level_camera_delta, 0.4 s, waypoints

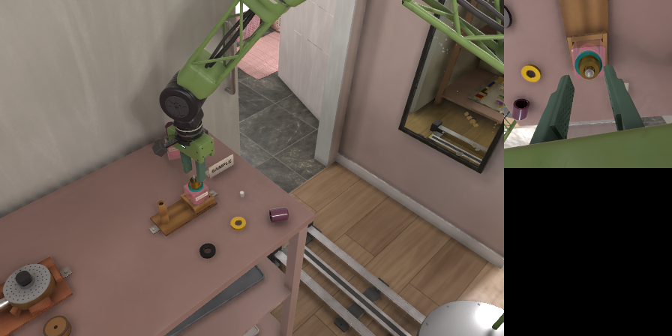R -150 730 736, -1 100 -1, -77 0 64, 39. Base. Camera 1689, 0 69 72, 100 0 0

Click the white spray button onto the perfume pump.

R533490506487518520496 B500500500
